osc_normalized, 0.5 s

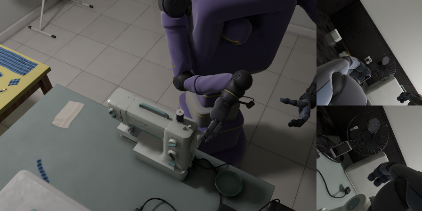R 500 -250 1032, -1 -49 -87, 75 -59 32, 83, tips 17 -11 104, 26 92 107, 7 92 107. L 490 65 1014, -12 -98 17, -99 14 9, 83, tips 17 11 104, 26 -92 107, 7 -92 107. Camera 1028 -543 1897, -62 13 -78, 25 97 -4

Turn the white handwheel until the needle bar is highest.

[0.044, -0.136, -0.157, 0.350, 0.354, 0.000, -1.00, 0.000, 0.000, 0.000, 0.000, 0.000, 0.000, 0.000, 0.000, 0.000, 0.000, 0.000, 0.000, 0.000, 0.000, 0.000, -1.00, 0.000, 0.000, 0.000, 0.000, 0.000, 0.000, 0.000, 0.000, 0.000]
